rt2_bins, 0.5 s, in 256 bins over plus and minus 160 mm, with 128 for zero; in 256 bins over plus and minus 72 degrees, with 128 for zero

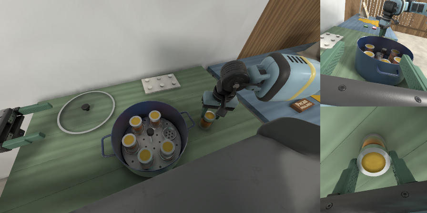R 376 -329 84, 0 0 -100, 48 88 0, 51. L 463 231 224, 1 -100 0, -100 -1 -1, 95. Base. Camera 185 -26 503, 58 -21 -78, -34 -94 0

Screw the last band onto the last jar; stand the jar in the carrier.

0 127 128 128 128 127 22 163 128 128 128 128 128 128 35 128 128 128
